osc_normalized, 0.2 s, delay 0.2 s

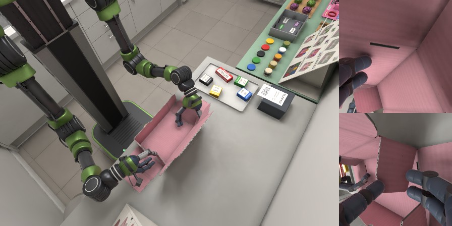R 592 -111 70, 19 74 -64, -6 -65 -76, 27, tips 0 -23 146, 12 21 147, -12 21 147. L 608 117 29, 28 -62 -73, 95 31 10, 68, tips 0 45 145, 12 -37 146, -12 -42 147. Base. Camera 850 -194 844, -38 33 -87, 76 64 -9

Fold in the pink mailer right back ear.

[-0.073, -0.256, 0.001, -0.105, -0.049, 0.012, 0.57, 0.000, 0.000, 0.000, 0.000, 0.000, 0.000, 0.000, 0.000, 0.000, -0.007, 0.002, 0.010, 0.000, -0.068, 0.028, -0.07, 0.000, 0.000, 0.000, 0.000, -0.014, -0.003, 0.000, 0.000, 0.000, 0.000, 0.000, 0.000]
